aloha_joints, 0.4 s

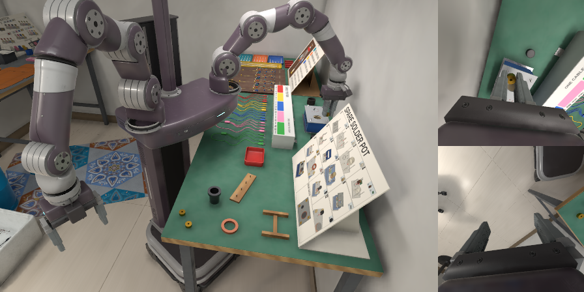R joints 60 13 38 96 0 33 -60, 239 -499 940, 0 0 -100, 0 100 0, 94. L joints 48 37 25 76 1 42 87, 367 528 911, 0 -1 -100, -70 -71 1, 19. Torso joints 722. Base. Camera 756 -555 1482, -57 58 -58, 71 70 0
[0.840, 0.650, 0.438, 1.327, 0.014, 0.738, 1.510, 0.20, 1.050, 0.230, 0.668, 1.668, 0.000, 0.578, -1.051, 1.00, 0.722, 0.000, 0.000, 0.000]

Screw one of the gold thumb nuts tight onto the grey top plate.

[0.853, 0.707, 0.437, 1.284, 0.008, 0.715, 1.526, 0.00, 1.050, 0.229, 0.668, 1.669, -0.001, 0.577, -1.049, 1.00, 0.722, 0.000, 0.000, 0.001]
